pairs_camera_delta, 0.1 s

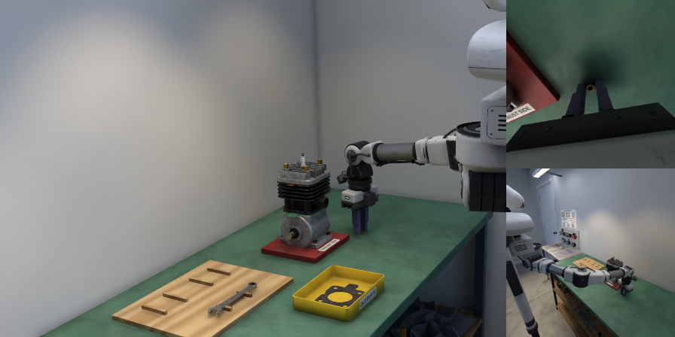R 312 176 1945, 6 97 24, 74 -21 64, 21. Base. Camera 680, -6 -97 -25

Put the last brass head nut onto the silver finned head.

position x=+0 y=+0 z=+0 rotation rx=+0.5 ry=+0.0 rz=-0.1 grip=-21 | base forward=+0 left=+0 turn_left=+0.0
